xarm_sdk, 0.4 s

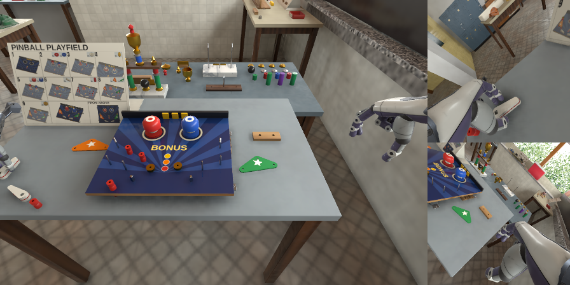R 383 -436 1007, 0 0 -100, 99 10 0, 67, tips 15 5 125, 24 88 126, 6 88 125, -10 40 66, -21 39 60. L 678 528 826, 0 0 -100, -31 -95 0, 33, tips 15 -23 124, 24 -71 126, 6 -71 125, -10 -40 66, -22 -39 59. Base. Head -13 44. Camera 130 -18 1334, 70 -16 -70, -22 -98 0
right.set_servo_cartesian([383.0, -435.8, 1007.0, 179.8, 0.1, 95.9])
right.set_gripper_position(597)
right.move_thumb(14.9, 5.4, 124.6)
right.move_index(23.9, 88.0, 125.7)
right.move_middle(6.2, 87.7, 125.1)
right.move_ring(-9.8, 40.0, 66.0)
right.move_little(-21.4, 38.7, 59.7)
left.set_servo_cartesian([677.9, 528.2, 826.4, -180.0, -0.1, -18.3])
left.set_gripper_position(294)
left.move_thumb(15.1, -22.9, 124.4)
left.move_index(24.1, -71.0, 125.6)
left.move_middle(6.3, -71.1, 125.4)
left.move_ring(-10.0, -40.3, 65.8)
left.move_little(-21.7, -39.1, 59.4)
base.move(0.0, 0.0, 0.0)
head.move(-12.7, 44.0)

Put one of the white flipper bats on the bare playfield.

right.set_servo_cartesian([382.7, -435.8, 1006.9, 179.9, 0.1, 96.1])
right.set_gripper_position(601)
right.move_thumb(14.9, 5.1, 124.6)
right.move_ring(-9.8, 39.9, 66.0)
right.move_little(-21.0, 38.8, 59.0)
left.set_servo_cartesian([677.3, 528.0, 820.2, -179.9, -0.2, -18.3])
left.set_gripper_position(297)
left.move_thumb(15.3, -22.8, 124.4)
left.move_index(24.3, -71.0, 125.5)
left.move_middle(6.3, -71.5, 125.3)
left.move_ring(-10.0, -40.3, 66.2)
left.move_little(-21.5, -39.2, 59.3)
base.move(0.1, 0.2, 0.0)
